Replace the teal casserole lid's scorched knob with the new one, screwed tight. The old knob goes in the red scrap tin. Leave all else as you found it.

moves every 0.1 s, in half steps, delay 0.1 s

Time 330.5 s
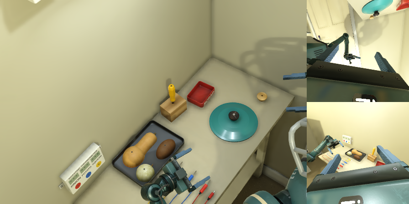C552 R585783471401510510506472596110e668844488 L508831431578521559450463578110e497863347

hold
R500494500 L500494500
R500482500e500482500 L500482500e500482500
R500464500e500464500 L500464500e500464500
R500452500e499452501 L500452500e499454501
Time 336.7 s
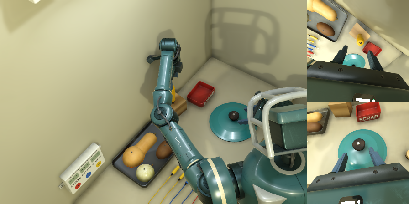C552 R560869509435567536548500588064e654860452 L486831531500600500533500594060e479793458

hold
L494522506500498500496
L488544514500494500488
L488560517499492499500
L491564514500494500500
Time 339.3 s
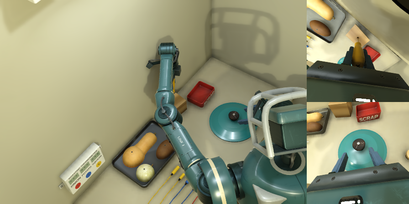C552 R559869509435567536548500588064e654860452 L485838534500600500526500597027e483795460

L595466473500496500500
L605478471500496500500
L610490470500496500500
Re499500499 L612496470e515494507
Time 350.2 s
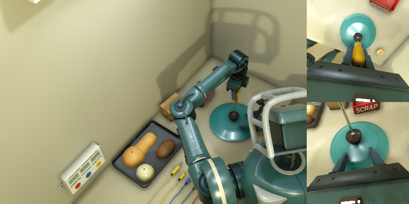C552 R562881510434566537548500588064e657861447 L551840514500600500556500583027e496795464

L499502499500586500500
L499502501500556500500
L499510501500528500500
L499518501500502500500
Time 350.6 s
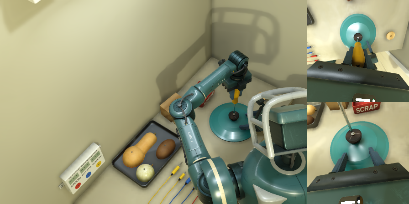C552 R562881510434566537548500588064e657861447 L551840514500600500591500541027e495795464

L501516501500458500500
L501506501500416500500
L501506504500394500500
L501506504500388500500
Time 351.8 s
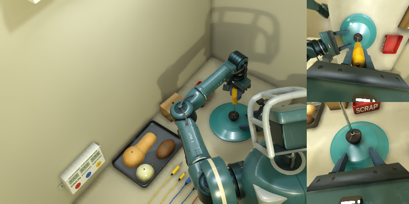C552 R562881510434566537548500588064e657860447 L551841515500600500427500568027e496798464

L496508504499390501500
L499508501500388503500
L496508498501388501500
L494508500500388500500
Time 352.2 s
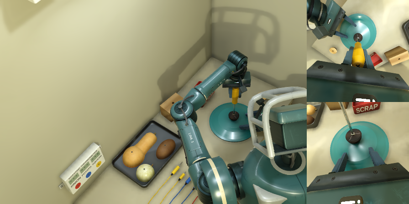C552 R562881510434566537548500588064e657860447 L551841515500600500400500496027e496798464

L496508498500388500500
L497508500499390501500
L497508500499388501500e503516500
L496508501497388500500
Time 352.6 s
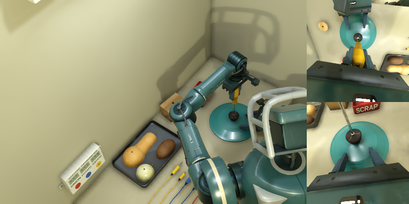C552 R562881510434566537548500588064e657860447 L550841515500600501433500426027e495799464

L497508497500388500500
L499508499499388501500
L500508500499390501500
L500506500499396501500
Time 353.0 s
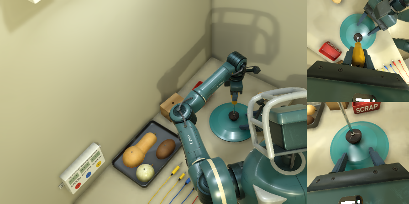C552 R562881510434566537548500588064e657861447 L550841514500600500506500400027e495802464

L499498499500432500500
L500488500500480500500
L499486501500540500500
L500492503500588500500
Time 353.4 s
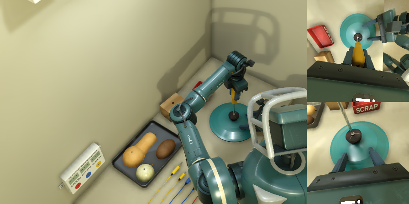C552 R562881510434566537548500588064e657861447 L550840514500600500539500408027e496802464

L498500504500612500500
L500500506500614500500
L501500504500614500500
L501500504500616500500
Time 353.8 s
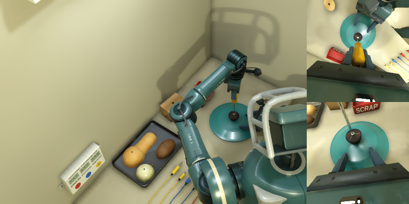C552 R562881510434566537548500588064e657861447 L550839515500600500463500407027e496800464

L501502504500616500500
L503502503500616500500
L504500502500616500500
L503500503500614500500
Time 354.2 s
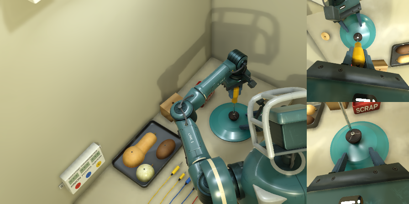C552 R562881510434566537548500588064e657861447 L551840515500600500406500466027e496798464

L501500501500616500500
L501502501499616499500
L501500501499614499500
L504500499500614500500
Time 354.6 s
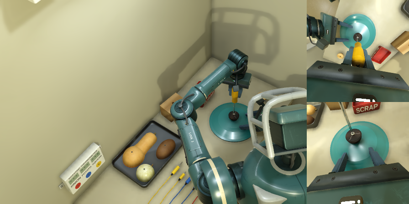C552 R562881510434566537548500588064e657861447 L551840515500600500412500547027e496797464

L504500499500616500500
L501502499500616500500
L501500499500616500500
L500500497500616500500
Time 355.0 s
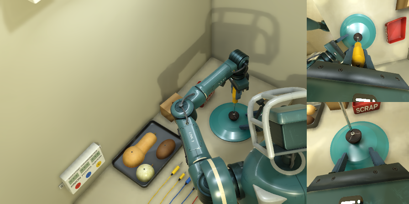C552 R562881510434566537548500588064e657861447 L552840515500600500476500597027e496796465

L497500500499614499500
L496502498499616499500
L497500497500616500500
L499500499500610500500
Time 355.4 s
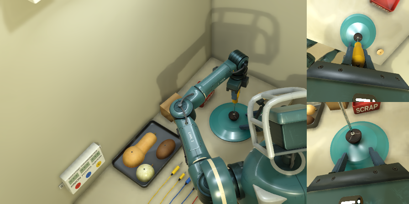C552 R562881510434566537548500588064e657861447 L551840514500600500556500583027e496795464

L497500500500586500500
L497502500500556500500
L499502501500528500500
hold
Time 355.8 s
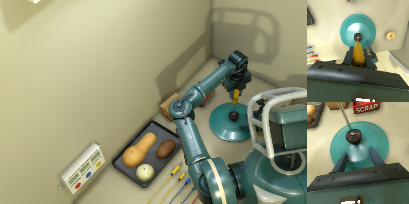C552 R562881510434566537548500588064e657861447 L551840513500600500591500541027e495795464

L501500501
hold
L500502500
L500510503
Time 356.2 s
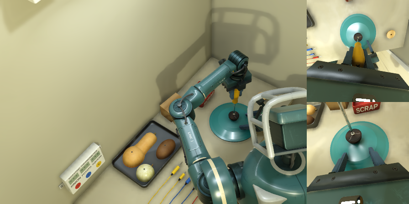C552 R562881510434566537548500588064e657861447 L551840514500600500592500540027e495795464

L500518503500494500500
L503514503500456500500
L503506503500416500500e504512502
L503506506500394500500
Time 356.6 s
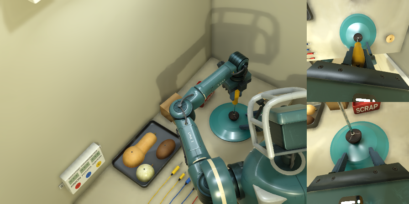C552 R562881510434566537548499588064e657861447 L551841514500600500582500558027e495796464

L503506506500390500500
L500506503501390499500
L500506503501390499500
L501506507500390500500
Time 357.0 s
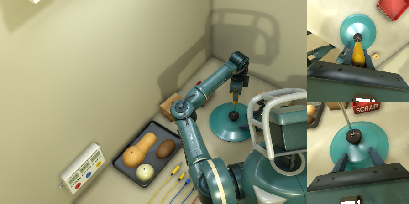C552 R562881510434566537548500588064e657862448 L552841514500600500517500599027e496797464

L501506504500390500500
L498506504501390499500
L498506504501388499500
Re497500500 L500506506500388500500e503514500
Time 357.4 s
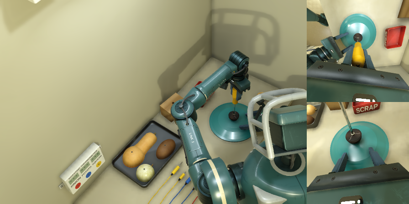C552 R562881510434566537548500588064e657862448 L552841515500600500442500581027e496797465

L498506504500390500500
L497506503501390499500
L497506503501390499500
L499508501501390499500
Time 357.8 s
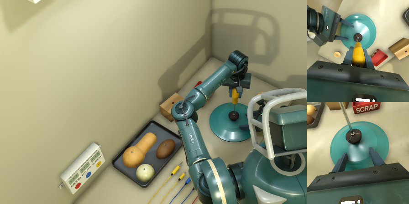C552 R562881510434566537548500588064e657861448 L551841515500600500401500516027e497799465

L500508503500388500500
L500508503500390500500
L497508500501390499500
L497508500501390499500
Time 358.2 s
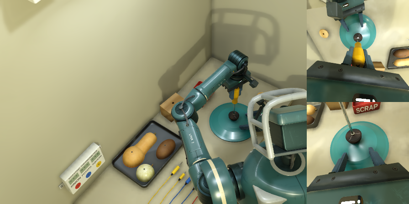C552 R562881510434566537548500588064e657861448 L551841515499600500419499441027e497800465

L500508500501388499500
L501508501500390500500e500516497
L500508500501390499500e503522500
L500508500501388499500e499516499
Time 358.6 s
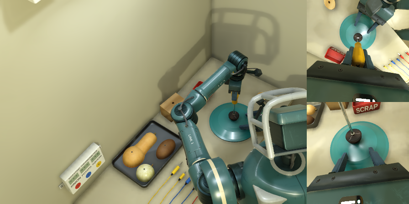C552 R562881510434566537548500588064e657861447 L550841514499600500486500401027e497801464

L500506500501396499500e500514500
L500498500501434499500
L501488501501480499500
L500486503501540499500
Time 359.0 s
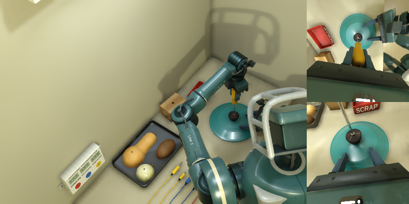C552 R562881510434566537548500588064e657861447 L550841514500600500543500410027e497804464

L501492504500588500500e494468500
L500500506499612501500e499468501
L498500504500614500500
L498502504499616499500
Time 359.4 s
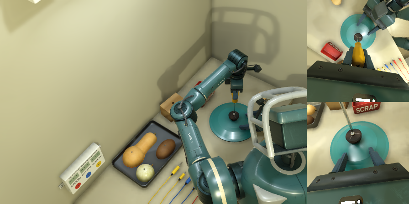C552 R562881510434566537548500588064e657860447 L551839515500600500482500402027e496799464

L501500504500616500500
L503500503500616500500
L503500503500614500500
L501500501500614500500
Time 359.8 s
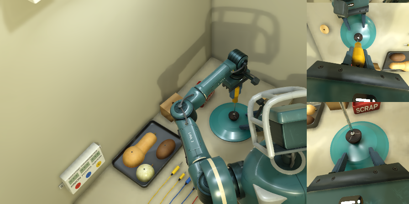C552 R562881510434566537548500588064e657860447 L551839515500600500415500447027e496797464

L504500502500616500500
L503500500500616500500
L503502500500616500500
L503502500500616500500
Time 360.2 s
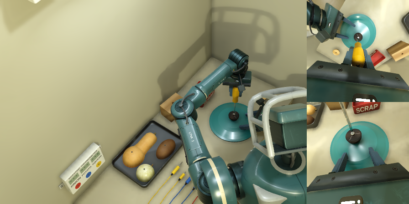C552 R562881510434566537548500588064e657860447 L551839515500600500404500528027e497796465

L501500501499614499500
L500500500499614499500
L500500497500616500500
L501500499500616500500
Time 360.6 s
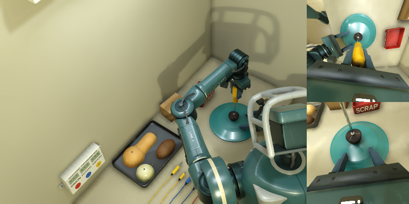C552 R562881510434566537548500588064e657860447 L552839515500600500456500590027e497795465

L499500499500616500500
L499502499500616500500
L499502499500616500500
L497500500499614499500
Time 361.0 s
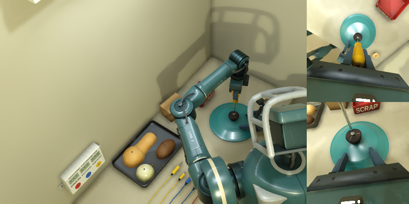C552 R562881510434566537548500588064e657860447 L552839514500600500538500592027e496795464

L496500501499610499500
L497500500500586500500
L499502501500556500500
L499510501500528500500
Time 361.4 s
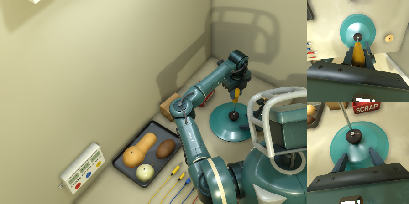C552 R562881510434566537548500588064e657860447 L551839514500600500588500547027e495794464

L500518500500502500500
L500516500500456500500
L503508503500416500500e504512502
L501506504500394500500
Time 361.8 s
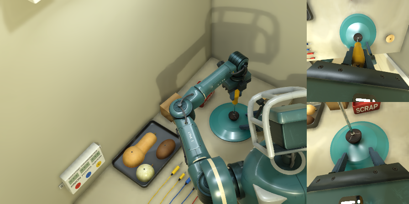C552 R562881510434566537548499588064e657860447 L551841514500600500582500558027e495795464

L501506504500390500500
L501506504500388500500
L501506504500388500500
L501506504500388500500
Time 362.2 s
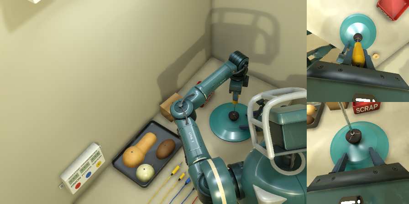C552 R562881510434566537548500588064e657861447 L552841514500600500517500599027e496796464

L501506504500390500500
L501506504500388500500
L500506506500388500500
L499506501501390499500
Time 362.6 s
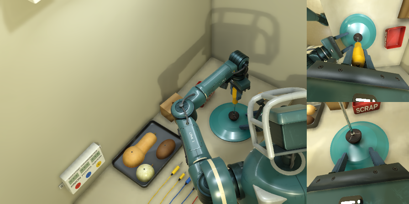C552 R562881510434566537548500588064e657861447 L552841515499600500442500581027e497796465

L497506503501388499500e496514498
L498506504500388500500
L500506503500390500500
L500506503500390500500
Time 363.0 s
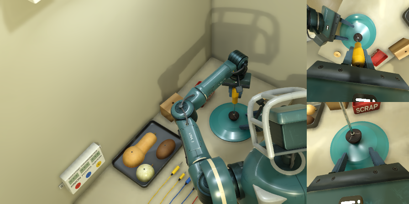C552 R562881510434566537548500588064e657861447 L551841515499600500401499516027e497798465

L499506501501388499500
L497506500501388499500
L497508500501388499500
L500508503500390500500
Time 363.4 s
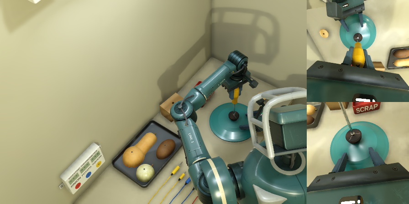C552 R562881510434566537548500588064e657861447 L551841515500600500419500441027e496798464

L501508501500388500500
L501508501500388500500
L500508500501388499500
L500508500501388499500
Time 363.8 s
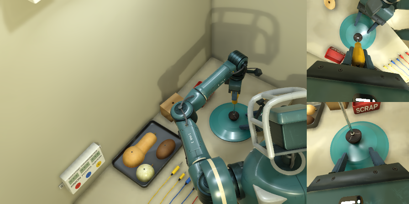C552 R562881510434566537548500588064e657861447 L550841515499600499486499401027e496799464

L500508500501396499500
L500508500501434499500
L499508501501474499500
L500508503
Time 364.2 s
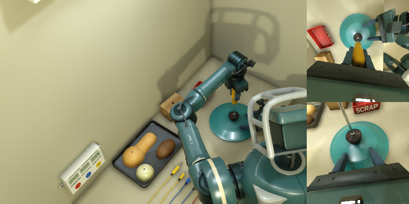C552 R562881510434566537548500588064e657861447 L550841514500600500543500410027e496800464

L501508504500498500500
L501508504500498500500
hold
L500506503
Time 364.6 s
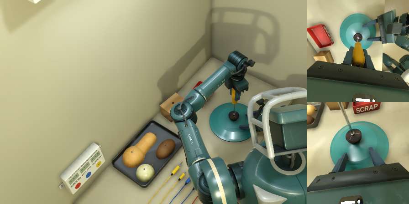C552 R562881510434566537548500588064e657861447 L550841514500600500544500410027e496800464

L500498503
L499490501501506499500
L500488503501546499500
L501494504500588500500
L498500504500610500500e506502503
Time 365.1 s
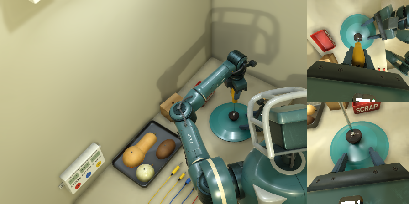C552 R562881510434566537548500588064e657861447 L550839514500600500523500403027e496799464

L501500504500616500500
L501500504500616500500
L501500504500616500500
L500502503500614500500
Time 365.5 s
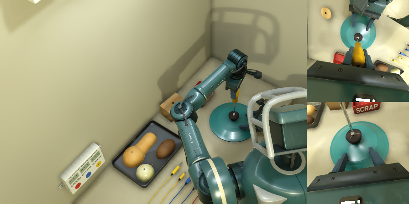C552 R562881510434566537548500588064e657861447 L551839515500600500444500417027e496799464

L503500503500614500500
L504500502500616500500
L504500502500616500500
L503500500500616500500
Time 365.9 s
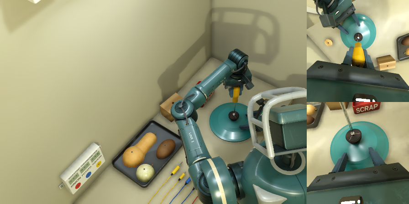C552 R562881510434566537548500588064e657861447 L551839515500600500401500486027e497797465

L503500500500616500500
L501502501499616499500
L500502500499614499500
L501500499500616500500
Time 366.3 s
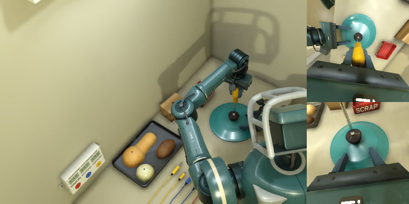C552 R562881510434566537548500588064e657861447 L552839515500600500423500564027e497796465

L501500499500616500500
L501500499500616500500
L500500497500616500500
L499500499500616500500
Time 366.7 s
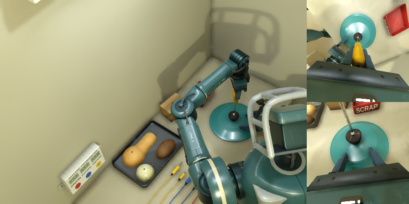C552 R562881510434566537548500588064e657861447 L552839514500600500497500600027e497795465

L496500501499614499500
L494502500499614499500
L496502498500610500500
L499500499500586500500
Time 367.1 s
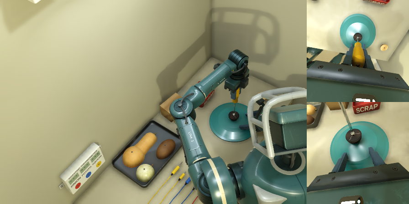C552 R562881510434566537548500588064e657861447 L551839514500600500572500569027e496795464

L500502500500556500500
L499510501500528500500
L499518501500502500500
L501514501500456500500
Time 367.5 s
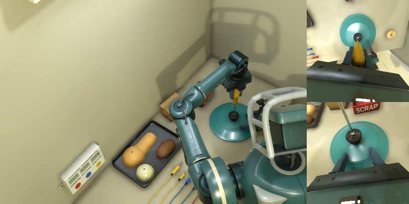C552 R562881510434566537548500588064e657861447 L551841514500600500592500540027e495795464

L503508503500416500500
L503508503500394500500
L501508504500388500500e503510503
L501508504500390500500e506512500
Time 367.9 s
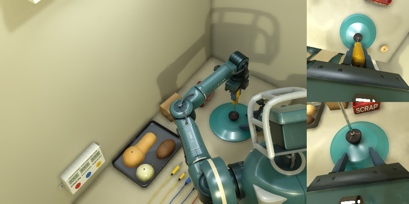C552 R562881510434566537548499588064e657861447 L552841514500600500553500585027e495795464

L500508506499390499500e506510503
L501508504500390500500e504506502
L501508504500388500500e504508502
L501508504500390500500
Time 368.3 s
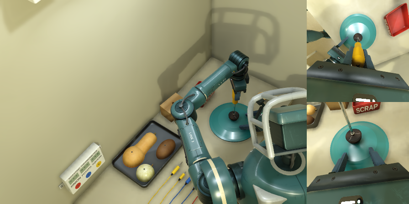C552 R562881510434566537548499588064e657861447 L552841514499600500478500598027e496797465

L500508503501388499500
L499508501501388499500
L499508501501388499500
L497508506499390499500
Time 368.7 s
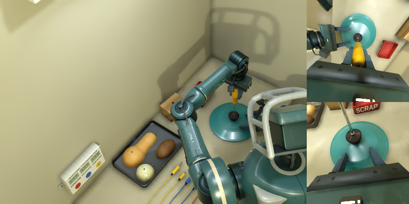C552 R562881510434566537548500588064e657861447 L551841515500600500415499553027e496797465

L498508504499388499500
L500508503500388500500
L500508503500390500500
L499508501501390499500
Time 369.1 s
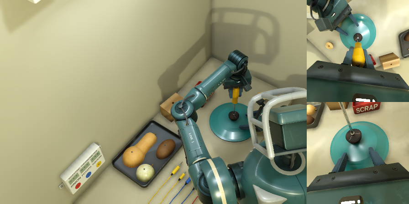C552 R562881510434566537548499588064e657861447 L551841515499600500403499476027e497798465

L497508500501388499500e497518500
L497508500501388499500
L500508503500390500500
L501508501500390500500
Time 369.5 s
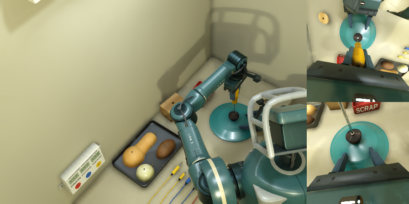C552 R562881510434566537548499588064e657860447 L550841515500600500449500414027e496800464

L501508501500388500500
L499508499501388499500
L500506500501396499500
L500498503500434500500
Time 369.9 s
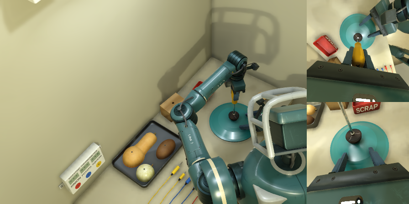C552 R562881510434566537548500588064e657861447 L550841514500600500525500403027e496801464

L501490504500480500500
L500488503501540499500
L499494501501588499500
L498498504500610500500
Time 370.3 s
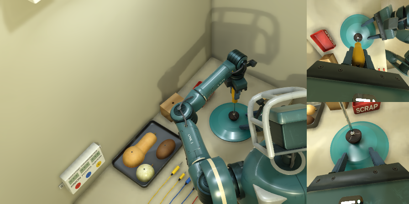C552 R562881510434566537548500588064e657861447 L550839514500600500523500403027e496801464

L500500506500614500500
L503500503500614500500
L503500503500616500500
L503500503500616500500
